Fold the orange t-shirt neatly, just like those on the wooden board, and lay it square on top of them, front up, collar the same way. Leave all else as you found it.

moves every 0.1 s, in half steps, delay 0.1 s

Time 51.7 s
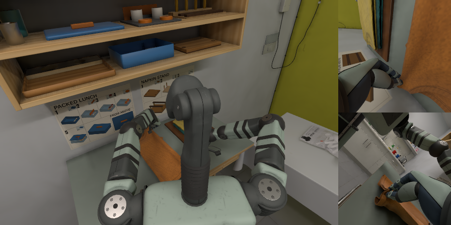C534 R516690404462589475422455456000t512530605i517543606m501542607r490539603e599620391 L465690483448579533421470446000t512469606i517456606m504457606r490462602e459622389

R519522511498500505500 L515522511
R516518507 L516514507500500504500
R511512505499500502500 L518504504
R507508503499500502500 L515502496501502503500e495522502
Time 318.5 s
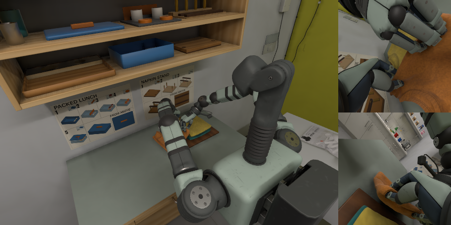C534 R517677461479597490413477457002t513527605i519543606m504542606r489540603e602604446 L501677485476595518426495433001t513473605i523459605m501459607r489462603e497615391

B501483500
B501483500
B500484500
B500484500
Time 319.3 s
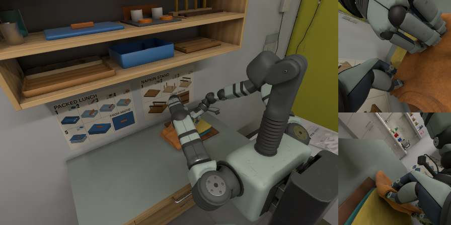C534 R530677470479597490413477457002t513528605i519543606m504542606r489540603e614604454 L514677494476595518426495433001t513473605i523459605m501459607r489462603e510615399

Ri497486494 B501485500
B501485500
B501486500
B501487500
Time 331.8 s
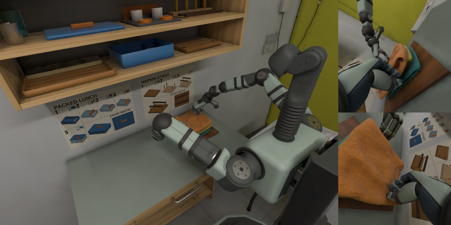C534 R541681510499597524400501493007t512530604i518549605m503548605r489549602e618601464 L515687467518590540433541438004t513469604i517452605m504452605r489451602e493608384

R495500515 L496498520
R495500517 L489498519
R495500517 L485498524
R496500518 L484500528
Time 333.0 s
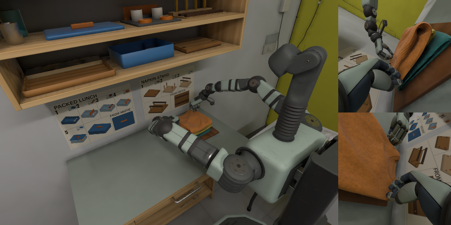C534 R538682522499597524400501493006t513530604i518549605m503548605r489549602e612611466 L504687486516589542432541439004t513469604i517452605m504452605r489451602e495623393

R498500510 L485498524505496504500
R499500508 L488498523507498505500
R499496506 L490498518505498504500
R502492505 L493498512503496503500
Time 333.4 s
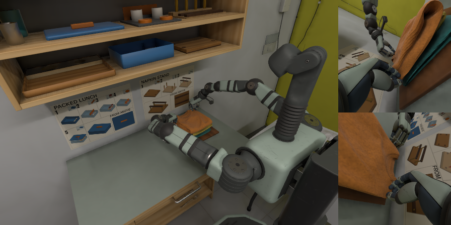C534 R537682525499597524400501493006t513530604i518549605m503548605r489549602e610615466 L500687492513588546433541439004t513469604i517452605m504452605r489451602e497629396

R503486503 L489496504503498503500
R504480502 L486496498
R504478502 L481494494
R505478498 L481492489
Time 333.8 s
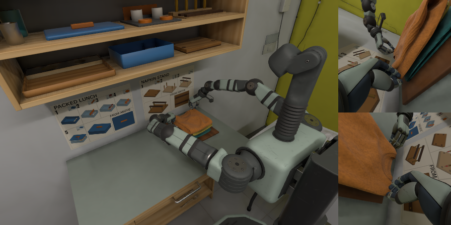C534 R537679526499597524400501493006t513530604i518549605m503548605r489549602e610615466 L497686494511588547433541439004t513469604i517452605m504452605r489451602e498632397

R510480493 L489488486495496502500
R513480490 L494482484491492505500
R520480485 L497476481490492507500
R525480478 L499472478490492507500
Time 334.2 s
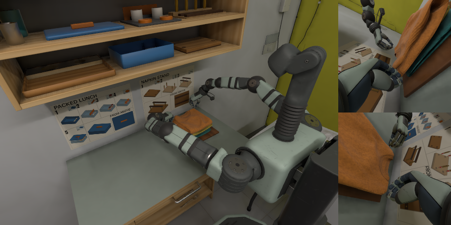C534 R538674525499597524400501493006t513530604i518549605m503548605r489549602e611611466 L493684491507590544434537435004t513469604i517452605m504452605r489451602e497628395

R528480475 L502466475490492507500
R530480472 L504462471490492507500
R531482470e534470497 L508464471491492505500
R527486473 L509466474494494504500
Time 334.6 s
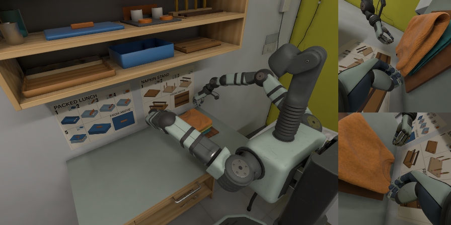C534 R544670520499597525400501493006t513530604i518549605m503548605r489549602e618602465 L493676486500593537437529428004t513469604i517452605m504452605r489451602e497613392

R522488479 L507474479496496505500
R515492485 L505482485497498503500
R508496491 L503490493497498501500
hold
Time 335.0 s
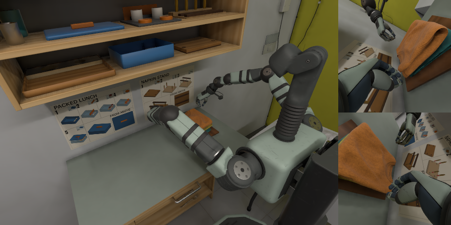C534 R548668516499597525400501493006t513530604i518549605m503548605r489549602e624596464 L495672482497594534438525426004t513469604i517452605m504452605r489451602e499603389

hold
hold
L502498496
hold
hold
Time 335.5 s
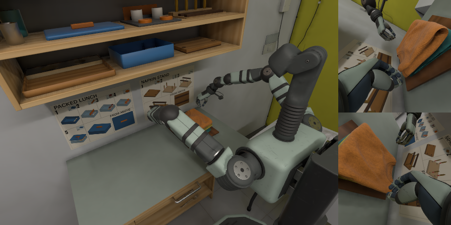C534 R549669516499597524400501493006t513530604i518549605m503548605r489549602e625596464 L494672482496594534438525425004t513469604i517452605m504452605r489451602e500603389

R503496499
hold
R503498499
hold
hold
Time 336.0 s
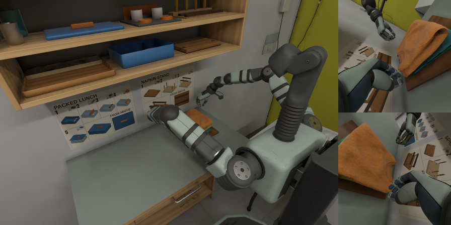C534 R549668516499597524400501493006t513530604i518549605m503548605r489549602e625596464 L494672482496594534438525425004t513469604i517452605m504452605r489451602e500603389

R500502500499496506500t500496500i500504500m500504500r500504500 L505502504503502497500t500504500i500496500m500496500r500497500
R500504504497490512500t500493500i500507500m500508500r500507500 L507504510505506493500t500507500i500492500m500492500r500493500
R500508511495486517500t500490500i500510500m500510500r500510500 L507508514508508492500t500510500i500489500m500490500r500490500
R498510514495484522500t500489500i500511500m500511500r500511500 L509510519511508490500t500512500i500488500m500489500r500489500
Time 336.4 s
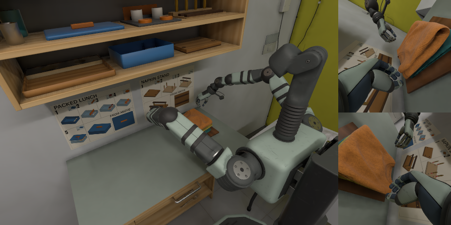C534 R548669517492597523401495488015t513526604i518553605m503553605r489554602e626598465 L495672484500593537437529428013t513473604i517448605m504447605r489447602e498605389

R497512512494484524500m500508500 L509512519511508490500t500512500i500489500m500489500r500489500
R497510512494482524500t500495500i500505500 L510510517511510490500
R497508512494482524500 L510508517511510490500
R498510514494484524500 L507510518511508490500
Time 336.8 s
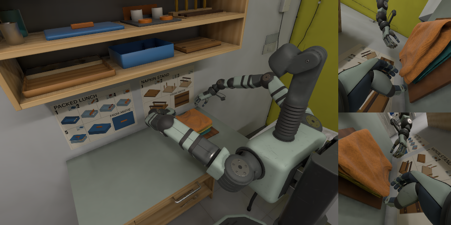C534 R547672520472595516406477475034t512516604i518563605m503563605r489563602e630609471 L497675489511589544435540435037t512485604i517436605m504436605r489435602e496616392

R496512514495482522500 L509510519512508488500
R497510512495482522500 L510512517512508488500
R499508508496486520500 L508510512510508491500
R499510506496490514500 L508508508507506494500
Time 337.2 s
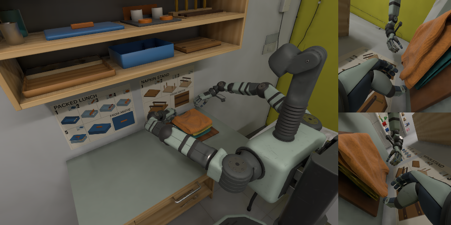C534 R545674523456589507415461465035t512516604i518563605m503563605r489563602e629625475 L499677494521584550435550443039t512487604i517435605m504435605r489435602e496631395

R500516500 L507514503
R499522493499500502500 L509524500503500499500
R495524491 L510528498
R495524491 L509524500
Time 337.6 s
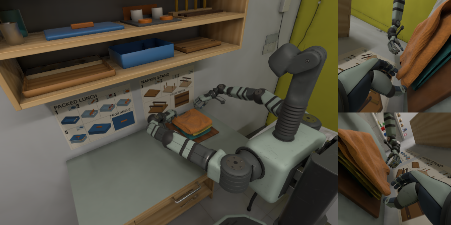C534 R545679524452587504418456463035t512516604i518563605m503563605r489563602e626634475 L500682495524582552435553445039t512487604i517435605m504435605r489435602e499641397

R495514491 L513514501
R494506489 L518504504
R492500488 L518496504
R492498488 L516494503
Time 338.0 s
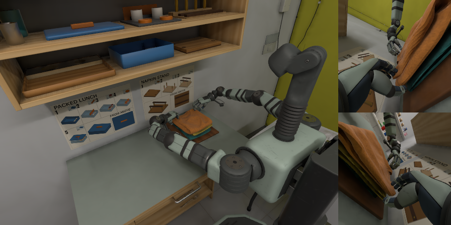C534 R543682523452587504418456463035t512516604i518563605m503563605r489563602e625637474 L502685497524582552436553445039t512487604i517435605m504435605r489435602e500644399

R492500488 L516492503
R490498489 L514486502
R490498489 L513482501
R490498487 L511482500
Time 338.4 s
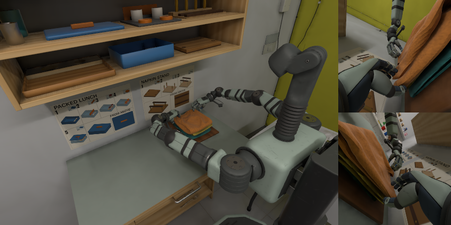C534 R540682521452587505418456463035t512516604i518563605m503563605r489563602e624636474 L505683498524582552436553445039t512487604i517435605m504435605r489435602e501642400

R492498488 L516488503
R492496488 L521492507
R491496490 L521494507
R493496490 L518494504
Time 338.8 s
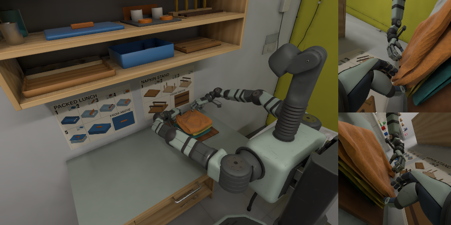C534 R538682520452587505418456463035t512516604i518563605m503563605r489563602e623636474 L508681500524582552435553445039t512487604i517435605m504435605r489435602e502640401

R504496495 L505494493
R516494498 L488492482
R523492501 L480492476
R523492501 L481492474
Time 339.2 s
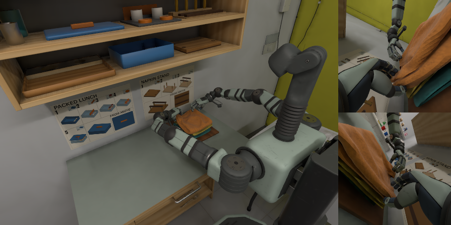C534 R539681520452587505418456463035t512516604i518563605m503563605r489563602e624635474 L507680499524582552436553445039t512487604i517435605m504435605r489435602e501638400

R527496494 L488498467
R531500483 L496506459
R532498477 L500508456
R530498476 L500506456
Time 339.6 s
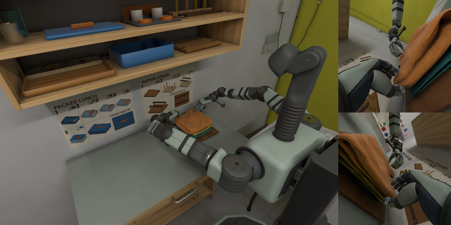C534 R545681518452587505418456463035t512516605i518563605m503563605r489563602e630631475 L504681492524582552435553445039t512487604i517435605m504435605r489435602e497633396

R527500473 L510508463
R523502468 L523512468
R519502467 L526512470
R516500468 L525510474
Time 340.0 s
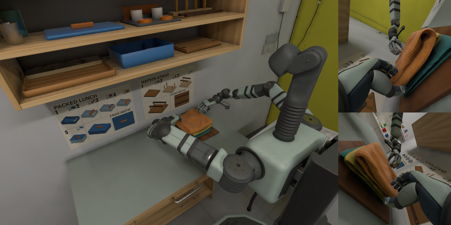C534 R551682513452587505418456463035t512516605i518563605m503563605r489563602e638624475 L507683485524582552435553445039t512487604i517435605m504435605r489435602e493626391

R509500475 L522506485
R497500486 L518500499
R491500490 L515498505
R491500490 L515496505
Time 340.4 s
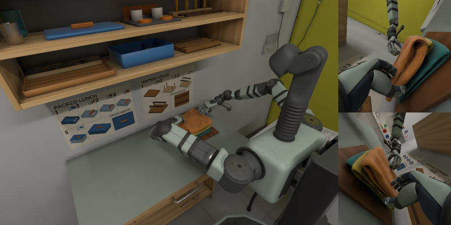C534 R551682508452587505418456463035t512516604i518563605m503563605r489563602e640621475 L511685483524582552435553445039t512487604i517435605m504435605r489435602e494622391

R491498490 L514492504
R493496490 L510486502
R491498492 L508484501
R491498492 L510486502
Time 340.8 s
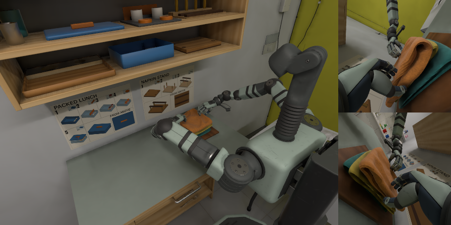C534 R549682507452587505418457463035t512516604i518563605m503563605r489563602e639620475 L514683484524582552435553445039t512487604i517435605m504435605r489435602e495621392

R491498492 L513490506
R491498490 L518492508
R491498490 L520494509
R494496493 L516494507
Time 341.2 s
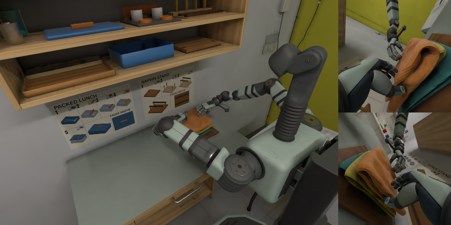C534 R547682505452587505418457463035t512516605i518563605m503563605r489563602e638620475 L517681486524582552435553445039t512487604i517435605m504435605r489435602e496619393

R507494499 L498492495
R521492507 L480492480
R528492510 L473492473
R528488510 L473488473
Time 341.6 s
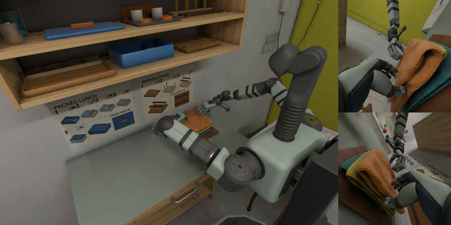C534 R549681506452587505418456463035t512516605i518563605m503563605r489563602e639619475 L515680484524582552435553445039t512487604i517435605m504435605r489435602e496618392

R527474508e523498501 L474474474
R526460505 L476462474
R527452503 L477456473
R523454501 L479458473
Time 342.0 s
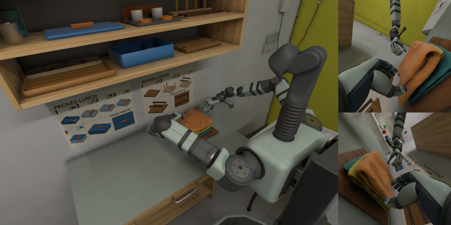C534 R555675508451587505418456463035t512516605i518563605m503563605r489563602e645617474 L509674479524582552435553445039t512487604i517435605m504435605r489435602e493614387

R513474499 L488474484
R504492500 L496492494
hold
L501498498
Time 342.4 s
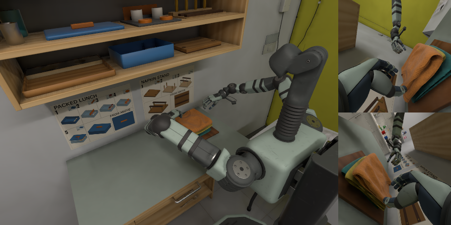C534 R558670509452587505418456463035t512516605i518563605m503563605r489563602e648613473 L507669477524582552435553445039t512487604i517435605m504435605r489435602e492610383

R502496496t500498500i500501500m500502500r500502500 Lt500501500i500498500m500498500r500498500e495506496
R508490492500502500500t500495500i500505500m500505500r500505500 L500492489498498499500t500505500i500494500m500495500r500494500
R513484490499504497500t500491500i500508500m500508500r500508500 L497486481496494500500t500508500i500491500m500491500r500491500
R519476486496506494500t500489500i500511500m500510500r500510500 L497478472493492501500t500511500i500489500m500489500r500489500
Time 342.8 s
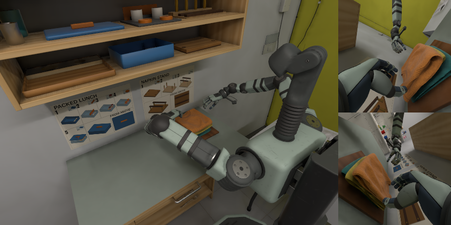C534 R559669508452588505417457464040t512513605i518566605m503566605r489566602e649612473 L507668475523583551436553444045t512489604i517432605m503432605r489431602e491609382

R526470481494510493500t500488500i500511500m500511500r500511500 L496472463489492500500t500512500i500489500m500488500r500489500
R529466473495512491500t500488500i500511500m500512500r500512500 L498468455487490499500t500512500i500489500m500489500r501490500
R531468470495512491500t500488500i500509501m500512500r500512500 L498470449487486501500t500512499i500490499m500489500r501492500
R530476465493512490500t501489499i500508500m500512500r500511500 L501478448486486503500t500509499i500492499m500491500r500491500
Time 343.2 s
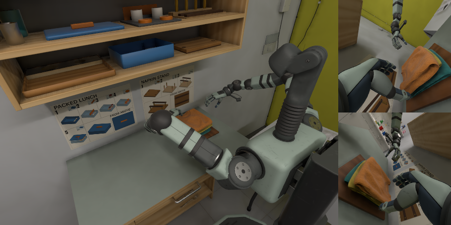C534 R564663504457590505413460472068t512499605i518579605m503579605r489580602e655604469 L506663467519587546440547435073t512503605i518417605m503418605r489418602e492599375

R528488462493512490500t501492499i500508499 L504488447487488501500i500495499r500493500
R524494460495512491500r500505500 L508492447487488501500
R523494458495512491500 L508494447487488501500
R524494454495510491500 L511494446487490501500
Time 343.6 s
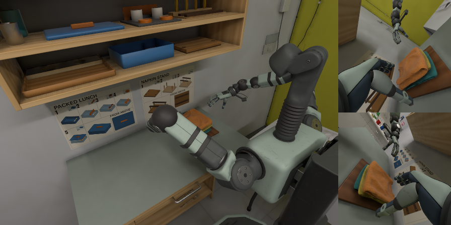C534 R570661496464593504408465482081t513490603i518588605m503589605r489590602e662597463 L507660455514591538447540425080t512510603i518411604m503411605r490410602e496588365

R525496452495510491500 L511494444487490501500
R525496452495512491500 L513496445487490501500
R523496451493512490500 L516496444487490499500
R521498448493510490500 L519496443487488499500
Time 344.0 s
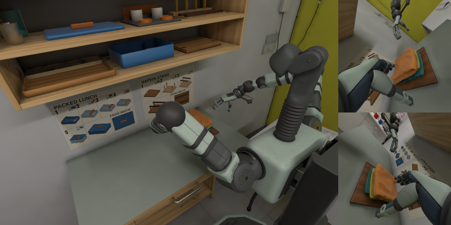C534 R576660486470595503405470492081t513490603i518589604m503589605r489591602e669592457 L509660443511595530453532417080t512510603i518411604m503411605r490410602e501581357

R520498445495510491500e521488477 L520496443487488501500
R518498449497510492500e520490478 L521498448488490501500
R516498454496508494500 L520498454491492500500
R511498465496506494500 L515498465491494500500
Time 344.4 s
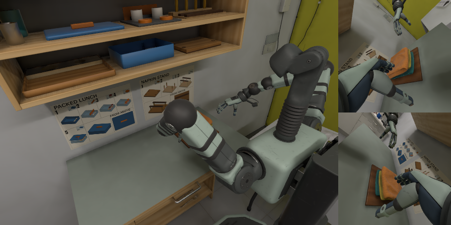C534 R580660474476597502403476501081t513489603i518589604m503589605r489591602e674589451 L513659431509597522461524411080t512510603i518411604m503411605r490410602e507574348

R506498476498504495500 L510498476
R501500487499502497500 L506500487
R501500494 L502500496498500499500
hold
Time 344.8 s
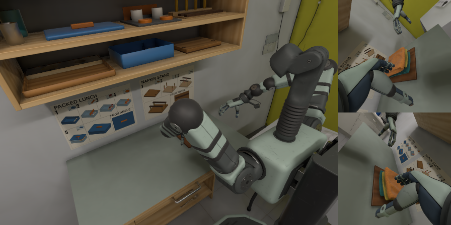C534 R581660470479598501402479504081t513489603i518589604m503589605r489591602e675587448 L515659426508598519462521410080t512510603i518411604m503411605r490410602e510572345

L503498499500500500500
hold
L501498498
hold
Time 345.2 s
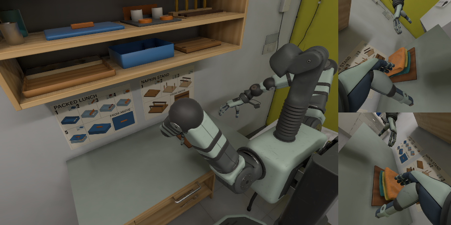C534 R581660470479598501402479504081t513489603i518589604m503589605r489591602e675587448 L515659426508598519463521410080t512510603i518411604m503411605r490410602e511572345

hold
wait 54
R495498507t499507501i500495501m500498500r500498500 L496500505503500499500t501499500i500502500m500502500r500502500
R487498514t499511501i500492501m500495500r500494500 L492500514505502498500t500495501i500505501m500506500r500506500
R480500522501502498500t499513501i500489501m500492500r500491500 L485500524509504500500t500492501i500508501m500509500r500509500
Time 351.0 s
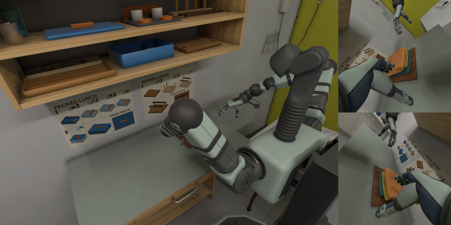C534 R581660471479598501402479504081t513491603i518588604m503589605r489590602e675587449 L515659427509598519463521410080t512510603i518411604m503411605r490410602e510572345

R472502529503502499500t500512500i500489500m500490500r500490500 L482502531512506499500t500490501i500509501m500511500r500510500
R467504536503502499500t500511500i500489500m500489500r500489500 L479504539512508497500t500489500i500511500m500511500r500511500
R463504540503504499500t500512500i500489500m500488500r500489500 L477504547515508496500t500489500i500511500m500511500r500511500
R459506543503504497500t500512500i500489500m500488500r500489500 L475506552519508495500t500498500i500501500m500501500r500506500
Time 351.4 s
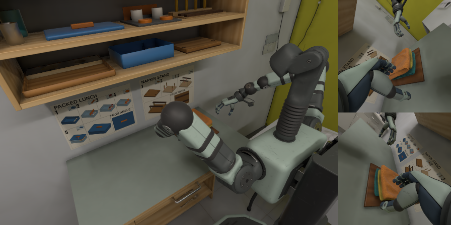C534 R575660477480598502402480505058t512506604i518574605m503578605r489579602e667586452 L511660435511596526459529414064t513500605i518422606m503423605r490422602e504577350

R457506544503504497500t500512500i500489500m500488500r500489500 L476506555519510495500t500491500i500505500m500504500r500506500
R457508542503504499500t500511500i500489500m500489500r500489500 L478508556519510495500t500497500i500502500r500501500
R460510541504504500500t500509500i500489500m500489500r500488500 L480510555519510495500t500495500i500504500m500505500r500503500
R462510538505504498500t500509500i500489500m500489500r500488500 L483510554519510495500t500498500m500501500
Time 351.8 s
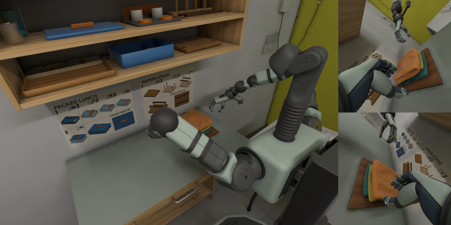C534 R565662488482598505402482507031t512519604i518561605m503564605r489565602e655586457 L505661448518591539454542422050t513491605i518429605m503428605r490430602e495587358

R461510535t500505500i500494500m500489500r500489500 L483510554521510496500t501490499i500506500m500503500
R462512532503502499500t500502500i500496500m500495500r500494500 L484512552520510494500t501500500i500500499m500501500
R466514529503504497500t500503500m500496500r500496500 L488512552519510495500t500493500i500504500m500503500
R465514526503504497500t501504499i500496499m500499499 L490512552517508496500t499504500i500499500m499500500
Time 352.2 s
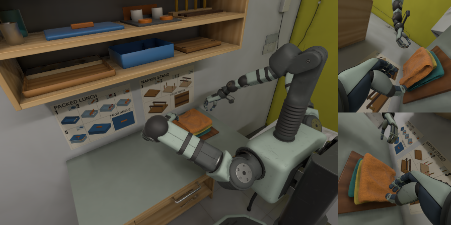C534 R556665496484598507402483509013t512526604i518551606m503552606r489552603e644589461 L502664461525583550450555433040t513485604i517433605m504431605r490431602e488600367

R463516525t501500500i500499500m500498500 L491514555515506496500m500499500
R461520524503502499500t500501500i500499500 L494518559515506496500m500499500
R462522523503504499500t500507498i500496499m500497499 L497520562514508497500
R466524518503504499500t500501500i500501500m501500500 L500522559514508497500t500501500
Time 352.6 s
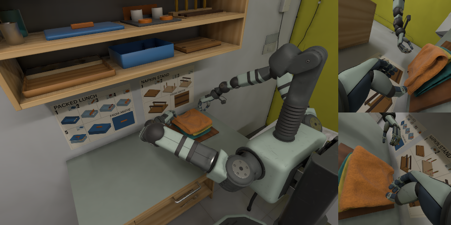C534 R547669503486599510402485511009t513528604i518549605m503550605r489550603e633593463 L499667474531576558449564443044t512489604i518432605m503431605r490431602e487616377

R472526514503502499500m500501500 L505522554514506497500
R481526509503502499500 L509522550514506497500
R491526505t500498501i500501500 L512522542514506497500
R498526504 L513522530512504499500
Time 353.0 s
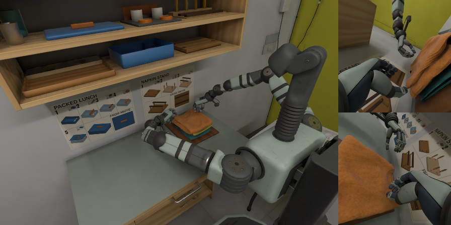C534 R541675506487599511402486513008t513530604i518550605m503550605r489550603e625598465 L500672487536568563447571453045t512489604i518432605m503431605r490431602e491636389

R500524500502500501500 L515518520507502499500
R501520498 L516514514
R501518498 L515512506
R501514498 L512508503
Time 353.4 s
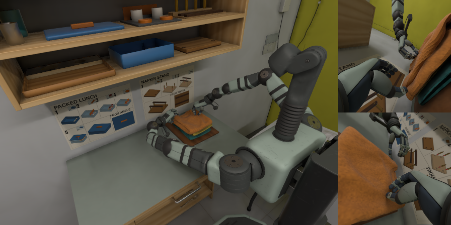C534 R540681507487598512402486513009t513529605i518550605m503550605r489550603e623602466 L502677493539564566447574459045t512490604i518432605m503431605r490431602e499651395

R501510498 L510504502
R503504499 L507502499
hold
hold
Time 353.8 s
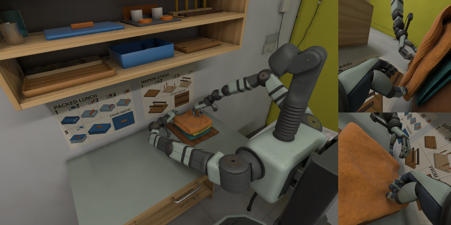C534 R540683507487598512402486513009t513529605i518550605m503550605r489550603e623603467 L503679494539564566447574459045t512490604i518432605m503431605r490431602e500653396

Rt500499500
hold
hold
L504496495
L505494493
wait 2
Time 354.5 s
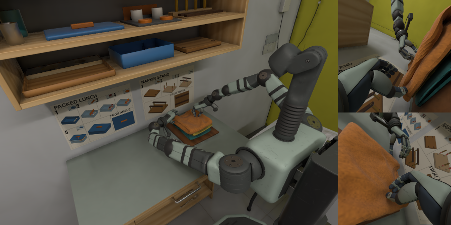C534 R540683507487598512402486513009t513529604i518550605m503550605r489550603e623603467 L503678494539564566447574458045t512490604i518432605m503431605r490431602e500652396

hold
L508500497
R501500498 L512502499
R501502498 L516502503
L520504504
